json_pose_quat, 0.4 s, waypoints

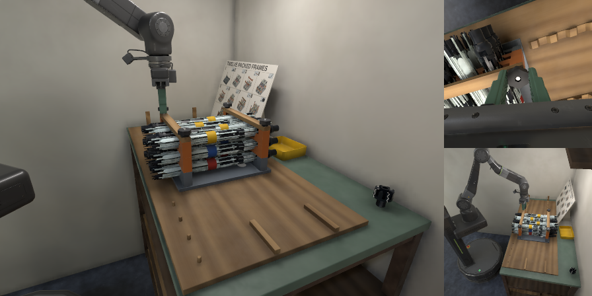R 491 -287 171, 0 0 -100, 84 54 0, 30. Base. Camera -151 -734 343, 87 34 -37, 37 -93 1
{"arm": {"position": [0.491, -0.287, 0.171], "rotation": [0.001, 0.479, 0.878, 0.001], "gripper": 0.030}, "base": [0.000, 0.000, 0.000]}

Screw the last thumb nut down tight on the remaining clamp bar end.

{"arm": {"position": [0.491, -0.287, 0.170], "rotation": [0.000, 0.576, 0.817, 0.000], "gripper": 0.000}}
